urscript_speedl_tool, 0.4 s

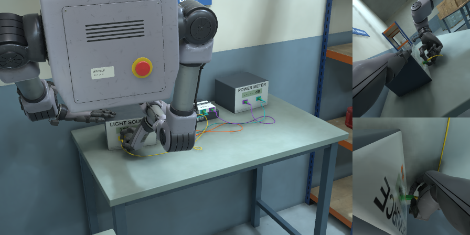R -244 737 1484, -92 14 37, 2 95 -31, 0, tips 10 40 107, 22 56 111, 5 45 63, -12 43 56, -28 40 51. L -350 714 1508, 38 91 15, -86 41 -32, 29, tips 56 -104 74, 30 -143 97, 5 -153 102, -20 -144 97, -44 -122 85. Base. Camera 789, -1 40 92, 100 3 0

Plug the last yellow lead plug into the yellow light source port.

speedl(in_tool([0.012, -0.003, 0.006, 0.00, 0.00, 0.00]), a=5) # right
rq_move(253) # right
set_thumb([0.000, 0.000, 0.000]) # right
set_index([0.000, 0.000, 0.000]) # right
set_middle([0.000, 0.000, 0.000]) # right
set_ring([0.000, 0.000, 0.000]) # right
set_little([0.000, 0.000, 0.000]) # right
speedl(in_tool([0.000, 0.000, 0.000, 0.00, 0.00, 0.00]), a=5) # left
rq_move(217) # left
set_thumb([0.000, 0.000, 0.000]) # left
set_index([0.000, 0.000, 0.000]) # left
set_middle([0.000, 0.000, 0.000]) # left
set_ring([0.002, 0.002, 0.002]) # left
set_little([0.000, 0.000, 0.000]) # left
set_base([0.000, 0.000, 0.000])
